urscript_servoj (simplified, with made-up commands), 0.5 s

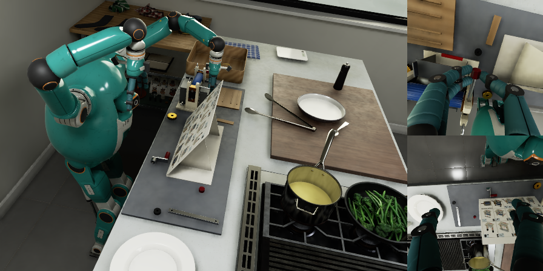R joints 4 143 42 93 -31 108 128, 277 -265 405, 0 0 -100, 0 100 0, 126, tips 0 -75 146, 12 74 147, -12 74 147. L joints 116 71 -97 91 -67 86 -41, 487 265 173, 1 1 -100, 13 -99 -1, 10, tips 0 16 145, 12 -12 146, -12 -11 146. Torso joints 484. Base. Camera 623 -1261 1078, -7 78 -62, 98 18 10
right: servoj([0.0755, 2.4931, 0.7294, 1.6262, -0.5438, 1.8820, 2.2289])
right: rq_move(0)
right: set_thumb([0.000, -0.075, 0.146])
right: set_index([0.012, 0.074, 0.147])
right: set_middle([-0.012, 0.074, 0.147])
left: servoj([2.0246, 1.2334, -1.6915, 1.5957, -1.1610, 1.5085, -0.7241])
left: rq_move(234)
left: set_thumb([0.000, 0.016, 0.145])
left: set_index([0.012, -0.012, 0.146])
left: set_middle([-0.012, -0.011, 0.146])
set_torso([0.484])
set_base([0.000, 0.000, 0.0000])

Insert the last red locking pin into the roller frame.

left: servoj([2.0290, 1.2573, -1.6886, 1.6375, -1.1615, 1.5076, -0.7050])
left: rq_move(254)
left: set_thumb([0.000, -0.001, 0.138])
left: set_index([0.012, 0.002, 0.140])
left: set_middle([-0.012, 0.000, 0.141])
